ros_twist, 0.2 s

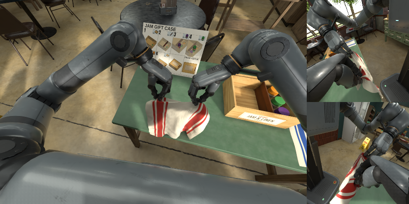R 376 -122 292, -29 -2 -96, -1 100 -2, 0, tips 16 45 123, 24 57 123, 6 53 125, -14 42 56. L 379 28 292, -28 2 -96, 1 100 2, 0, tips 16 -39 124, 24 -52 125, 6 -50 125, -14 -43 56. Base. Head 8 58. Camera 118 10 666, 52 7 -85, 14 -99 0

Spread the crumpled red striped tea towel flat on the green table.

right_twist: {linear: {x: 0.119, y: 0.002, z: -0.177}, angular: {x: -0.06, y: -0.31, z: 0.02}}
right_gripper: {position: 0.000}
right_thumb: {thumb_x: 0.000, thumb_y: 0.000, thumb_z: 0.000}
right_index: {index_x: 0.000, index_y: 0.000, index_z: 0.000}
right_middle: {middle_x: 0.000, middle_y: 0.000, middle_z: 0.000}
right_ring: {ring_x: 0.000, ring_y: 0.000, ring_z: 0.000}
left_twist: {linear: {x: 0.116, y: -0.002, z: -0.176}, angular: {x: 0.05, y: -0.30, z: -0.01}}
left_gripper: {position: 0.000}
left_thumb: {thumb_x: 0.000, thumb_y: 0.000, thumb_z: 0.000}
left_index: {index_x: 0.000, index_y: 0.000, index_z: 0.000}
left_middle: {middle_x: 0.000, middle_y: 0.000, middle_z: 0.000}
left_ring: {ring_x: 0.000, ring_y: 0.000, ring_z: 0.000}
cmd_vel: {linear: {x: 0.000, y: 0.000}, angular: {z: 0.00}}
head: {pan: 0.00, tilt: 0.00}
